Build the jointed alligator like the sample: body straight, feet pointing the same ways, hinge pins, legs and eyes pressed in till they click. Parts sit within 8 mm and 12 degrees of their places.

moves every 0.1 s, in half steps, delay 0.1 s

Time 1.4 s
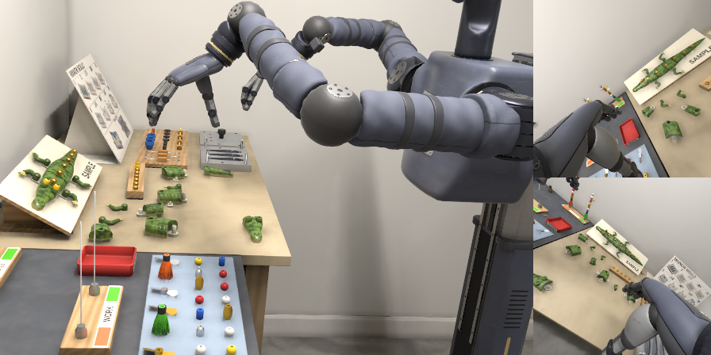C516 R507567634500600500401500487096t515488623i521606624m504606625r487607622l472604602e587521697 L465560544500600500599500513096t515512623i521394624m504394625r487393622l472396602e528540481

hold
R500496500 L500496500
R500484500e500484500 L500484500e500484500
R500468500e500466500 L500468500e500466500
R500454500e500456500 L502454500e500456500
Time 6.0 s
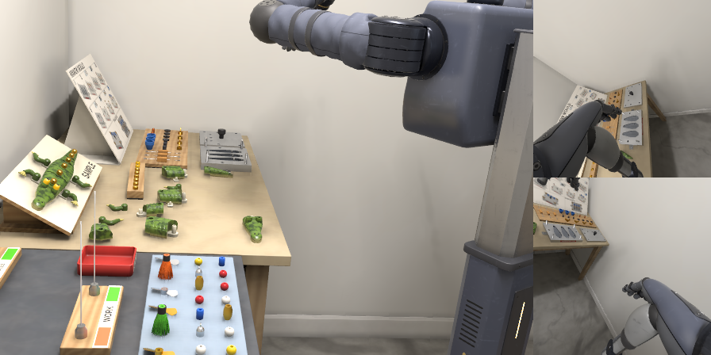C516 R635541692500600500446500584096t515488623i521606624m504606625r487607622l472604602e727495644 L536534693500600500554500416096t515512623i521394624m504394625r487393622l472396602e506514612

L496500499 B500500456
R498498500 B500500464
B500500471
R496500499 B500500479
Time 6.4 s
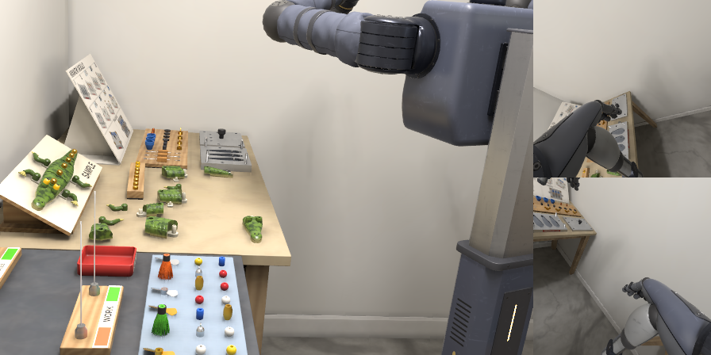C516 R651541689500600500457500590096t515488623i521606624m504606625r487607622l472604602e735495631 L552534702500600500543500410096t515512623i521394624m504394625r487393622l472396602e512514624

L496500497 B500500487
R496500499
B506500499
B517500500
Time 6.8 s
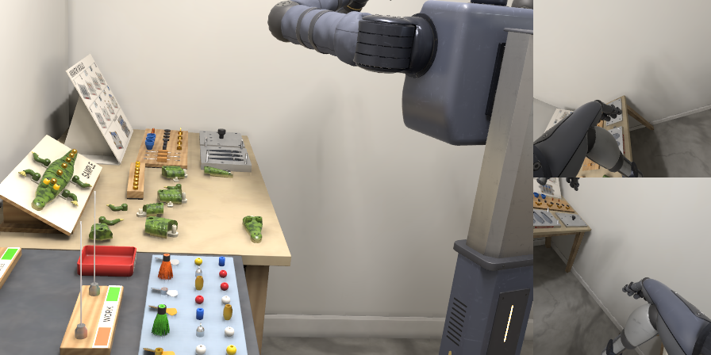C516 R654541688500600500460500592096t515488623i521606624m504606625r487607622l472604602e736496629 L557534704500600500540500408096t515512623i521394624m504394625r487393622l472396602e513514627

B529500500
B540500500
B549500500
B557500500
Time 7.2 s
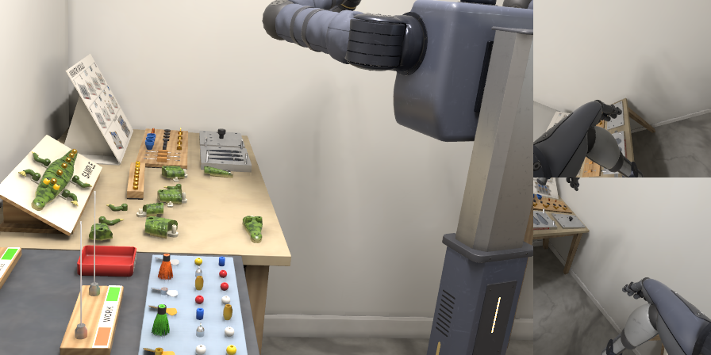C516 R650541697500600501460499592096t515488623i521606624m504606625r487607622l472604602e732496639 L553534713500600500540500408096t515512623i521394624m504394625r487393622l472396602e509514637

B562500499
R500500500 B564500499
B565500499
B563500499
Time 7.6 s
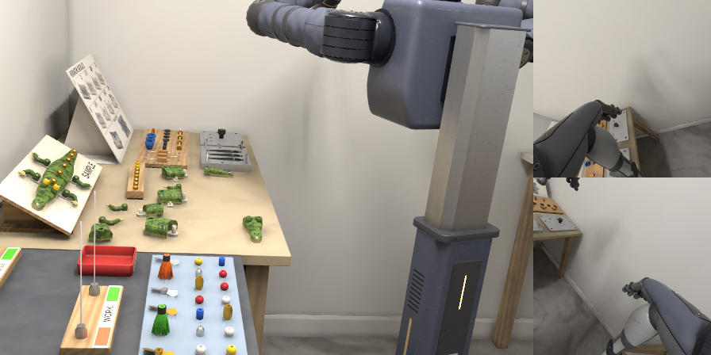C516 R638541725500600500460500592096t515488623i521606624m504606625r487607622l472604602e719496669 L541534741500600500540500408096t515512623i521394624m504394625r487393622l472396602e496514667

B559500499
B553500500
B545500500
B534500500
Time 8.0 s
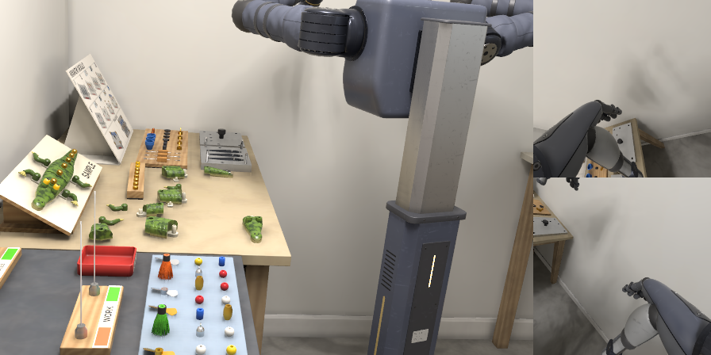C516 R629541749500600500460500592096t515488623i521606624m504606625r487607622l472604602e710496690 L531535765500600500540500408096t515512623i521394624m504394625r487393622l472396602e487514689

B523500499
B511500500
B503500502
B499500507
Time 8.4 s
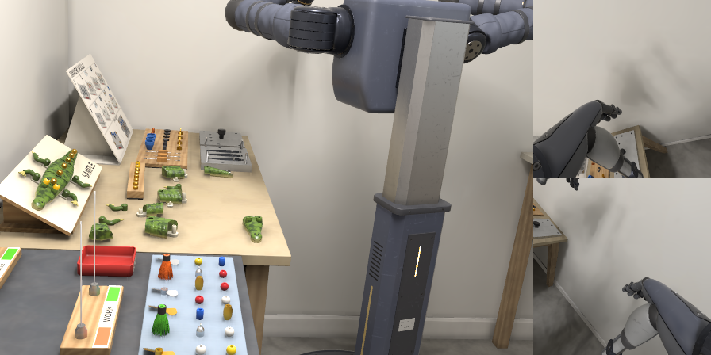C516 R625541756500600500461500592096t515488623i521606624m504606625r487607622l472604602e707496696 L527535773500600500540500408096t515512623i521394624m504394625r487393622l472396602e484514695

B499500513
B500500520
B501500526
R495502503 L493502503 B500500532
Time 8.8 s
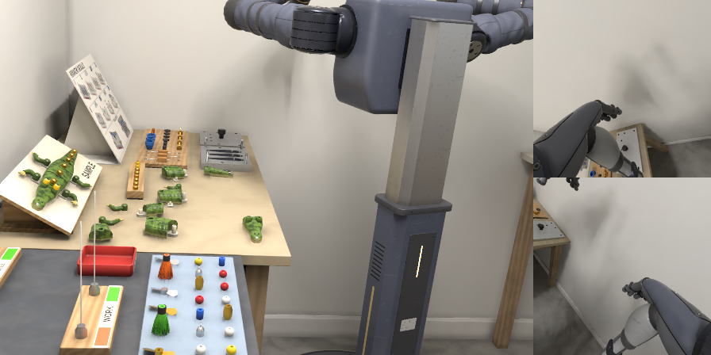C516 R620541757500600500457500590096t515488623i521606624m504606625r487607622l472604602e704496702 L522534769500600500544500410096t515512623i521394624m504394625r487393622l472396602e481514689

B500500537
B500500542
L501498496 B500500547
R498498500 L498500498 B500500553
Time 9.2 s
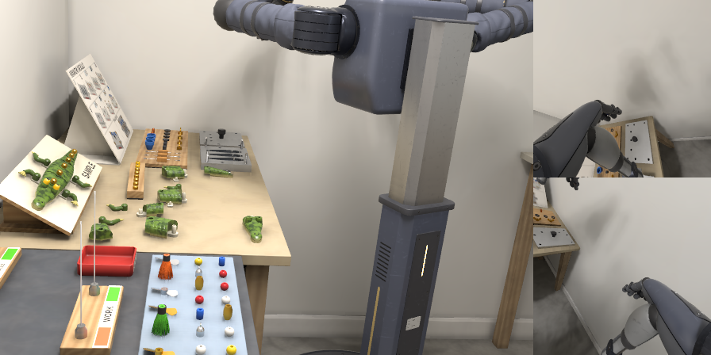C516 R607541760500600500448500585096t515488623i521606624m504606625r487607622l472604602e697496712 L508534762500600500552500415096t515512623i521394624m504394625r487393622l472396602e476514679

B500500558
B500500562
B500500566
R498500498 B500500570
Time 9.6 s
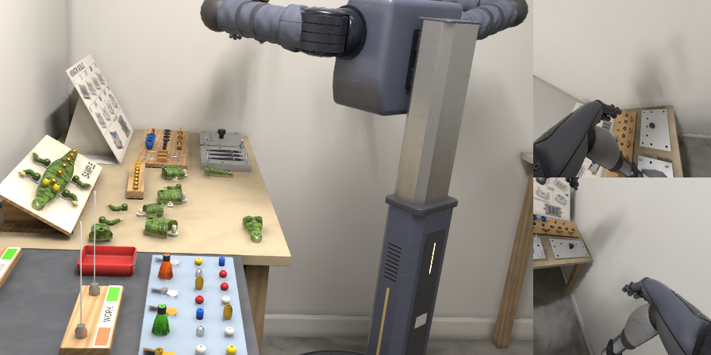C516 R582541761500600500432500574096t515488623i521606624m504606625r487607622l472604602e676496735 L484534744500600500568500427096t515512623i521394624m504394625r487393622l472396602e468514653

B500500573
B500500576
L498500498 B500500579
B500500582
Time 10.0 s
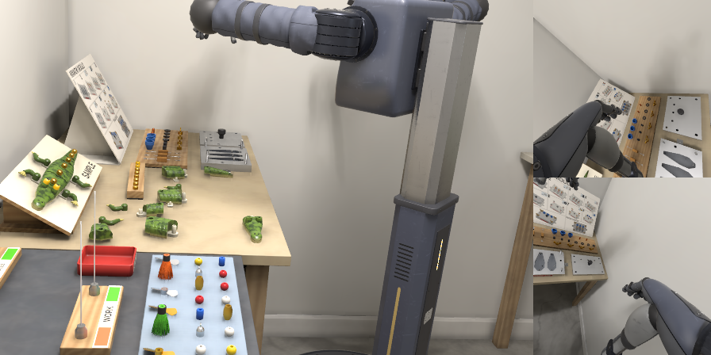C516 R553541757500600500418500557096t515488623i521606624m504606625r487607622l472604602e650496752 L462534718500600500583500444096t515512623i521394624m504394625r487393622l472396602e466514625

B500500583
B500500584
B500500585
B500500586
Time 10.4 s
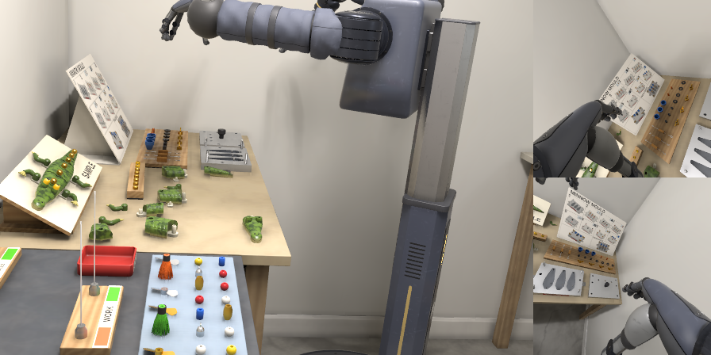C516 R522541744500600500406500534096t515488623i521606624m504606625r487607622l472604602e618496764 L444534684500600500594500466096t515512623i521394624m504394625r487393622l472396602e471514595

B500500586
B500500586
R500498498 B500500585
B500500584
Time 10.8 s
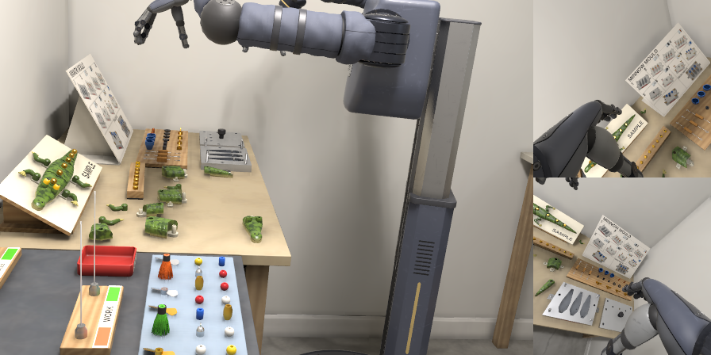C516 R499541727500600500401500512096t515488623i521606624m504606625r487607622l472604602e591496768 L436534650500600500599500488096t515512623i521394624m504394625r487393622l472396602e481514573

B500500582
B500500579
B500500576
B500500573
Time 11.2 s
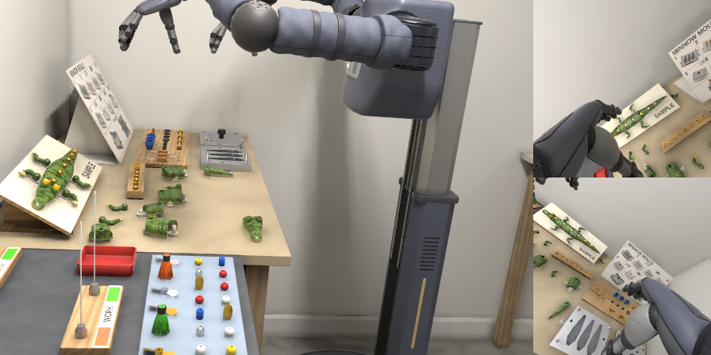C516 R476541699500600500401500485096t515488623i521606624m504606625r487607622l472604602e550496763 L436534608500600500599500516096t515512623i521394624m504394625r487393622l472396602e503514544

B500500570
B500500566
B500500562
R502500502 L500500502 B500500558
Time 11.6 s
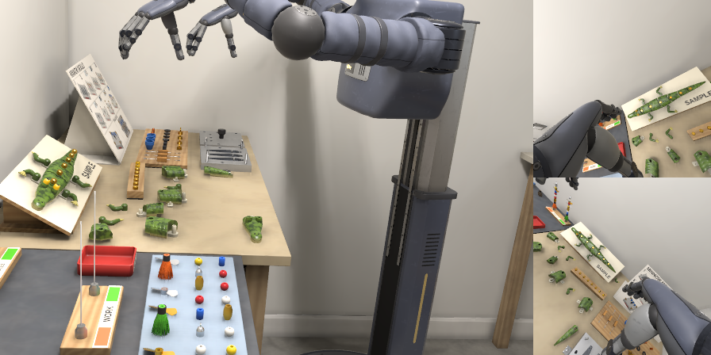C516 R464541674500600500407500464096t515488623i521606624m504606625r487607622l472604602e524496752 L444534577500600500593500536096t515512623i521394624m504394625r487393622l472396602e522514529

B500500553
B500500547
B500500542
B500500537
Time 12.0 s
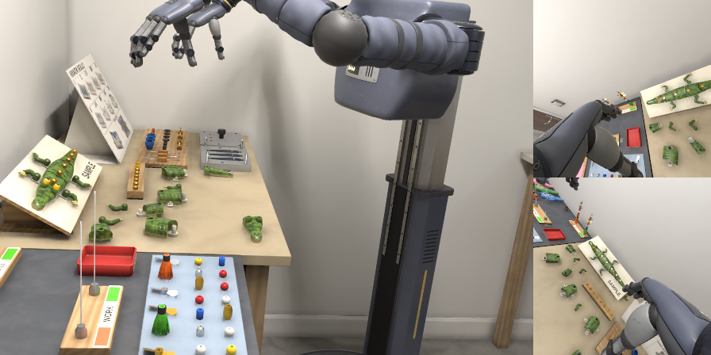C516 R459541655500600500413500450096t515488623i521606624m504606625r487607622l472604602e507496742 L454534556500600500587500550096t515512623i521394624m504394625r487393622l472396602e538514520

L500498502 B500500531
B500500525
R502500502 B500500519
L500500502 B500500513
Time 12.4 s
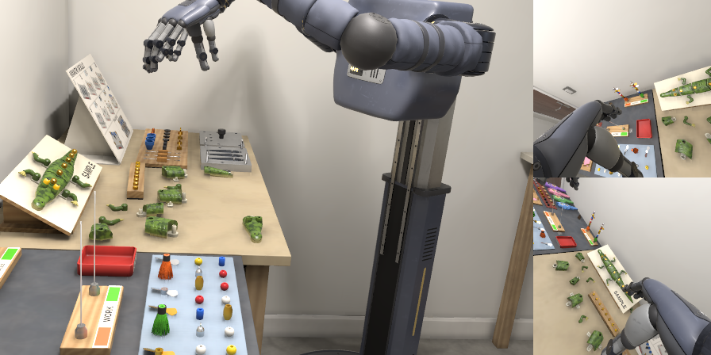C516 R458541643500600500418500443096t515488623i521606624m504606625r487607622l472604602e499496735 L461534544500600500582500557096t515512623i521394624m504394625r487393622l472396602e547514517

R500498502 L499500504 B500500507
R500498502
hold
hold
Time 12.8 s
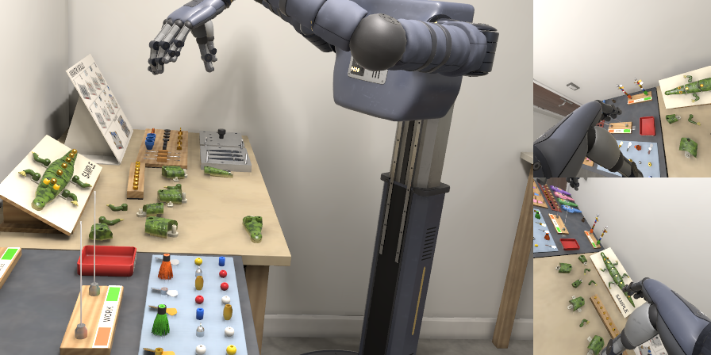C516 R457541641500600500419500441096t515488623i521606624m504606625r487607622l472604602e498496734 L463534542500600500581500559096t515512623i521394624m504394625r487393622l472396602e548514517

hold
hold
hold
R499502496500498500500
R497506491502494502500e483522495
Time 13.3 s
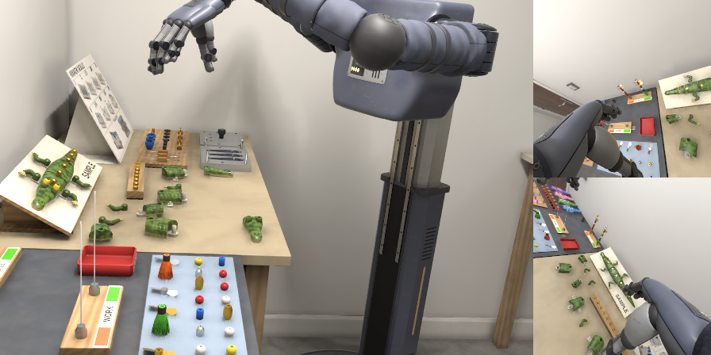C516 R457541641500600500419500441096t515488623i521606624m504606625r487607622l472604602e498496734 L463534543500600500581500559096t515512623i521394624m504394625r487393622l472396602e548514517

R494510487501490504500e475540494
R491514480501488504500e467550490
R488518478501488504500e462566488
R485522479501488504500e464584482
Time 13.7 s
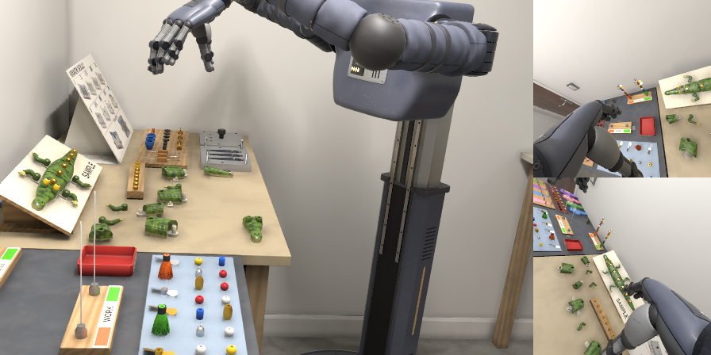C516 R455544638497600501424498435096t515488623i521606624m504606625r487607622l472604602e491507732 L463534543500600500581500559096t515512623i521394624m504394625r487393622l472396602e548514517

R482524485499490506500e468598483
R479530492497494504500e479606478
R478532498e488610476
R478538511498502502500e505610481
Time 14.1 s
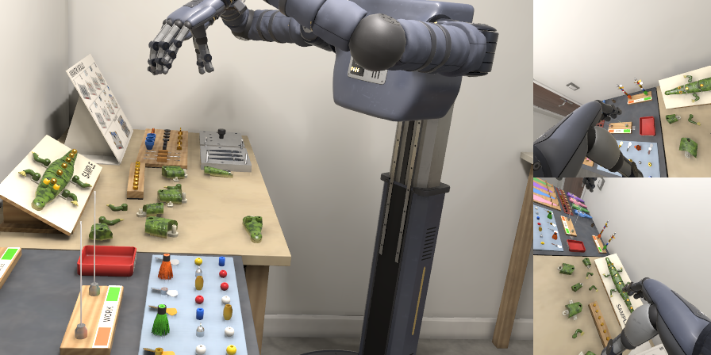C516 R451550635494600499428496431096t515488623i521606624m504606625r487607622l472604602e486529728 L463534543500600500581500559096t515512623i521394624m504394625r487393622l472396602e548514517

R480542521498508500500e517606481
R483546528501510496500e525598482
R487546532501512494500e531586483
R490544535501512494500e535572488
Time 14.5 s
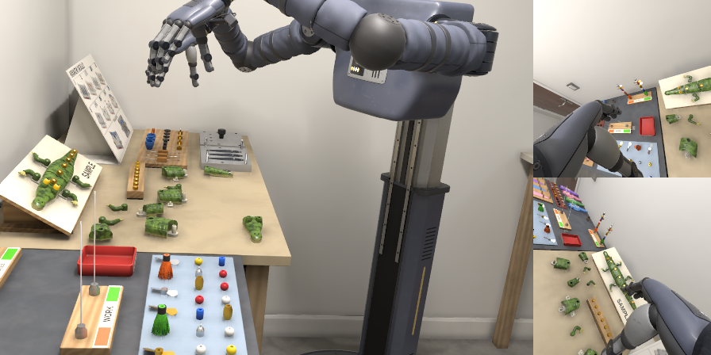C516 R447560641497600499423497436096t515488623i521606624m504606625r487607622l472604602e491551724 L463534543500600500581500559096t515512623i521394624m504394625r487393622l472396602e548514517

R495538532503512494500e530556489
R498526524503508496500e522538491
R500514514502504498500e513520496
R501508506
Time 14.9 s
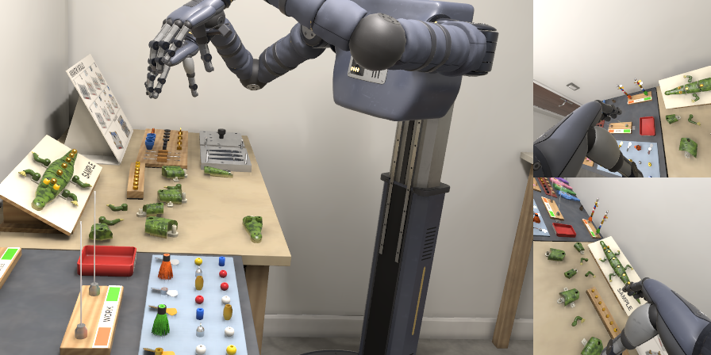C516 R446566646500600500419500441096t515488623i521606624m504606625r487607622l472604602e496559722 L463534543500600500581500559096t515512623i521394624m504394625r487393622l472396602e548514517

R500502500500502500500
hold
R500498500500500500500
hold
Li499500500m500505500r500501500
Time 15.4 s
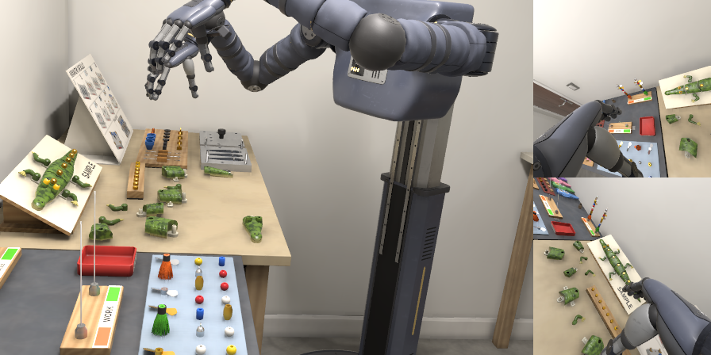C516 R446566647500600500419500442096t515488623i521606624m504606625r487607622l472604602e497560722 L463534543500600500581500559096t515512623i521394624m504394625r487393622l472396602e548514517

Li497500500m500529496r500518501l500505503
Li496500500m501554477r501548490l503533506
Li495500500m502553460r502563461l507560489
Lm502532455r502545449l507558460
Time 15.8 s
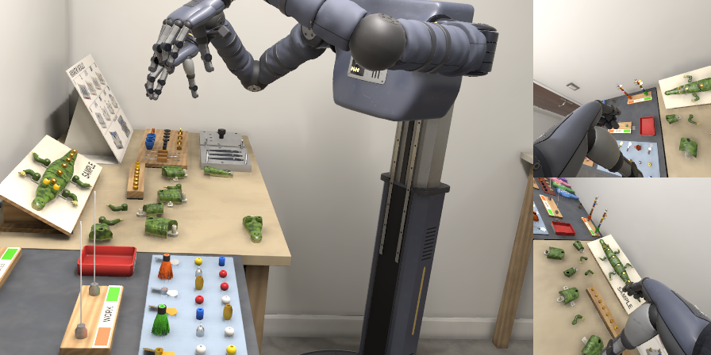C516 R446566647500600500419500442096t515488623i521606624m504606625r487607622l472604602e497560722 L463534543500600500581500559081t515512623i518395624m505436613r488428618l474416609e548514517

Lr501519459l502531454
Lm500501489r501503483l501506469
Lm500501496r501500496l501499491
Lr501500498l501500498
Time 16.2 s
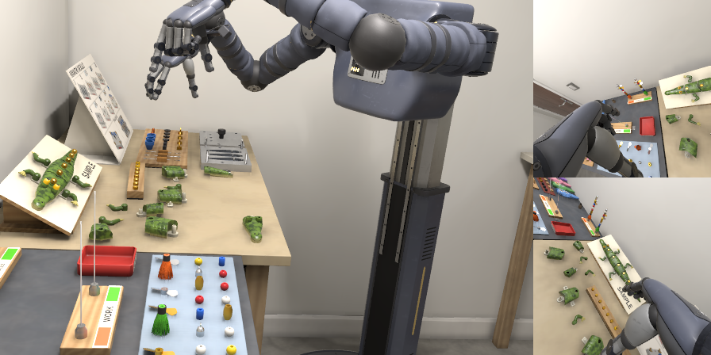C516 R446566647500600500419500442096t515488623i521606624m504606625r487607622l472604602e497560722 L463534543500600500581500559072t515512623i515395624m506456575r490460570l479461562e548514517

Lr500499496l500500497
L502504502t500494502i500512502
L509514508500502500500t500488502i500517502
L518532513500506500500t500489501i500516501r500500499
L531556523500512500500t500489500i500511500
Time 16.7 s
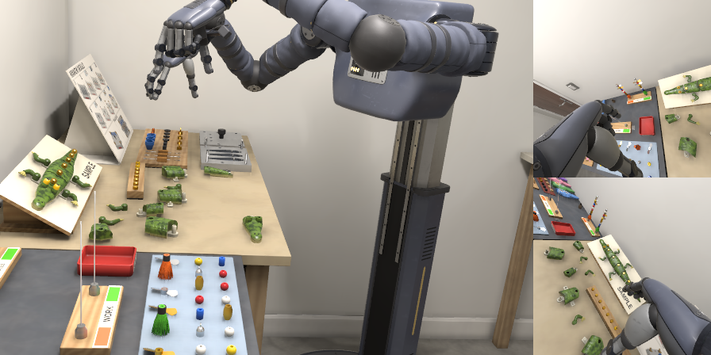C516 R446566647500600500419500442096t515488623i521606624m504606625r487607622l472604602e497560722 L464536544500600500582500558057t515504625i515408626m506457574r490460567l478461559e549516516

L539576533500516500500t500491499i500504500
L548590540500518500500t500490500i500505500
L551596545500518500500t500490500i501511499m500500499r500500499e532556481
L551600547500518500500t500499500i500501500m500499500r500500499e531554485
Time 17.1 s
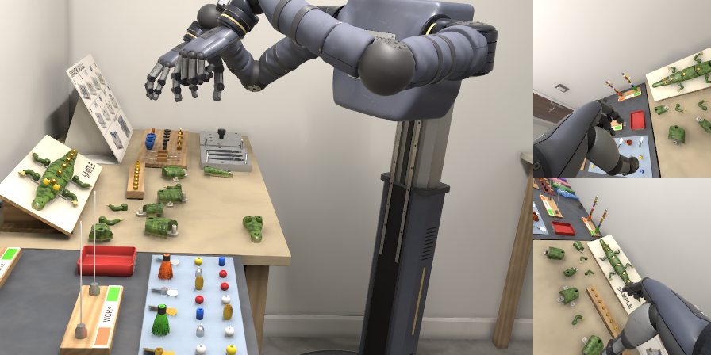C516 R446566647500600500419500442096t515488623i521606624m504606625r487607622l472604602e497560722 L471551550500600500587500549043t515494624i515415626m506457574r490460566l478461559e553525512

L551600545500518498500t500491499i500509499
L553600545502520498500t500499500i500496500m500500501r500500501
L553598545502520500500i500497500r500500501
L551598545500518500500t500503500
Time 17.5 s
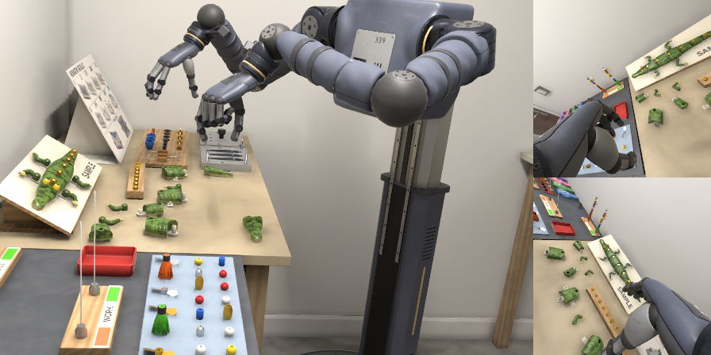C516 R446566647500600500419500442096t515488623i521606624m504606625r487607622l472604602e497560722 L484575561500600500594500535032t515486624i515422625m506456574r490460566l478461559e562541510

L551598545500518500500e528548503
L551600545500520500500
L550596543500518500500
L546588540500516500500
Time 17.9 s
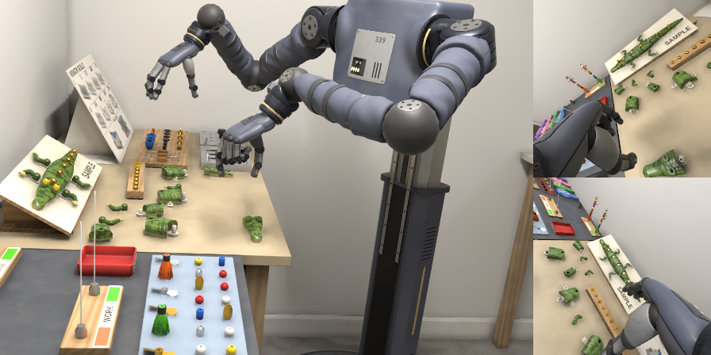C516 R446566647500600500419500442096t515488623i521606624m504606625r487607622l472604602e497560722 L495597571500600500598500521037t515489624i515418625m506456575r490460566l478461559e568552511

L539572533500514500500
L529550523500510500500e513520504
L516530513500506500500e506508501
L505512505e504504501
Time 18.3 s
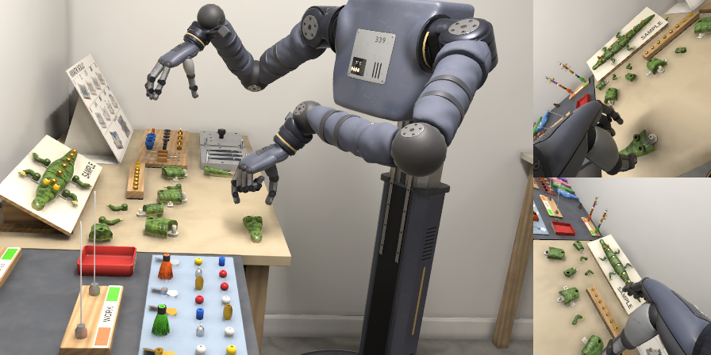C516 R446566647500600500419500442096t515488623i521606624m504606625r487607622l472604602e497560722 L502610577500600500599500513037t515489624i515418625m506456575r490460566l478461559e571558512

hold
hold
hold
L500512500
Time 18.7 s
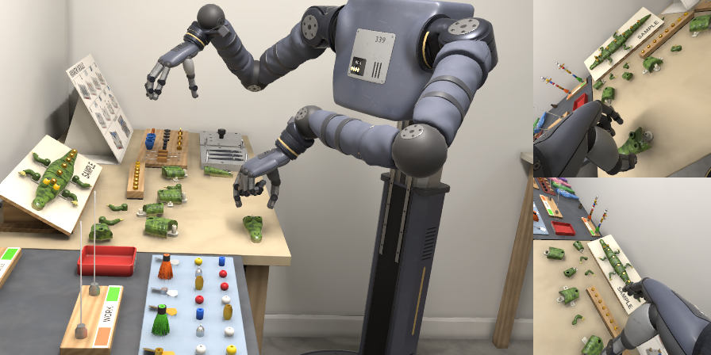C516 R446566647500600500419500442096t515488623i521606624m504606625r487607622l472604602e497560722 L503611578500600500599500512037t515489624i515418625m506456575r490460566l478461559e572558512

L500526500
L500540502
L500548500
L502544500
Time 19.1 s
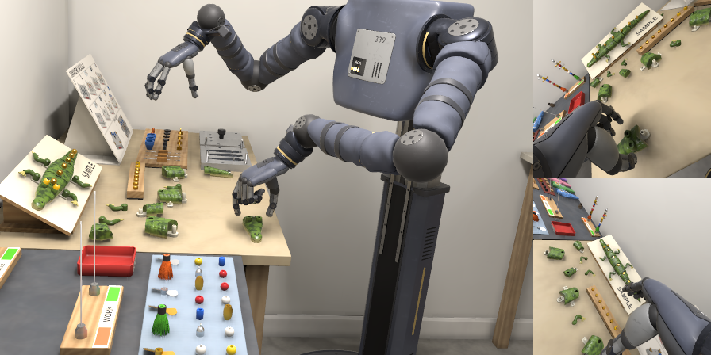C516 R446566647500600500419500442096t515488623i521606624m504606625r487607622l472604602e497560722 L503619578500600500599500512037t515489624i515418625m506456575r490460566l478461559e573562514

L500530500
L500516500
hold
hold
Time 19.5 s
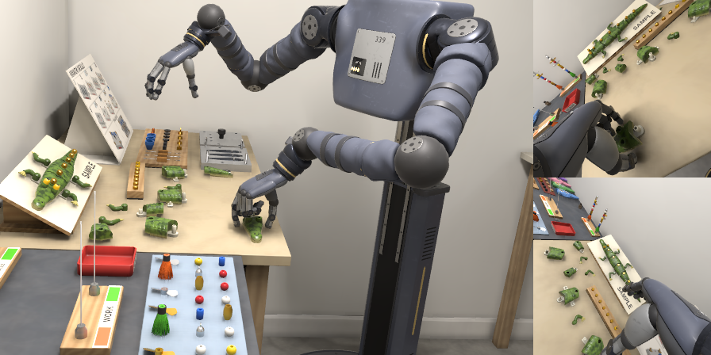C516 R446566647500600500419500442096t515488623i521606624m504606625r487607622l472604602e497560722 L503623578500600500599500512037t515489624i515418625m506456575r490460566l478461559e574564515

Lt500495500i500504500
Lt500494500i500505500
Lt500494500i500505500
Lt500496500i500505500
Lt500497500i500505500
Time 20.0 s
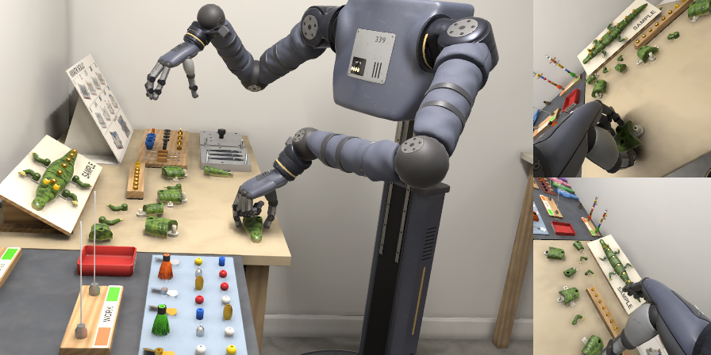C516 R446566647500600500419500442096t515488623i521606624m504606625r487607622l472604602e497560722 L503623578500600500599500512029t515484624i515422625m506456575r490460566l478461559e574564515

Lt500497500i500505500
Lt500497500i500505500
Lt500496500i500505500
Li500505500
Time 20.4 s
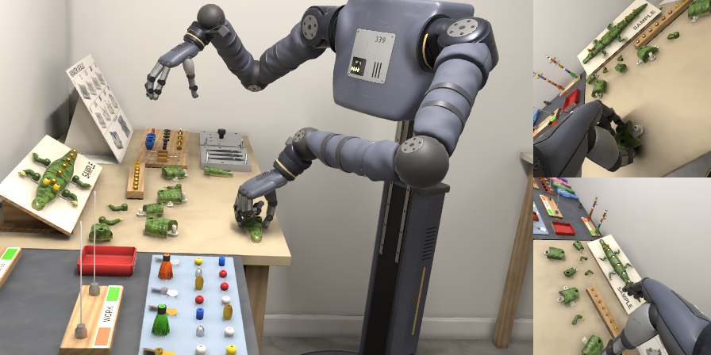C516 R446566647500600500419500442096t515488623i521606624m504606625r487607622l472604602e497560722 L503623578500600500599500512023t515480624i515428626m506457575r490460566l478461559e574564515

Lt500495499i500505499m500500499r500500499
Lt501485497i502515496m500500497r500500497l501499498
Lt502474493i503525492
Lt502472492i503526491m500500497r500500497l501499497
